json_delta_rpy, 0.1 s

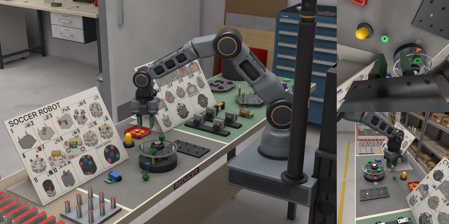R 526 196 119, -1 0 -100, -90 -44 1, 34. Base. Camera -544 1677 899, 51 -78 -37, -84 -54 -2

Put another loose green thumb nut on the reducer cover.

{"arm": {"position": {"x": 8.9, "y": -0.4, "z": -21.1}, "rotation": {"roll": 0.2, "pitch": 0.2, "yaw": 8.5}}}
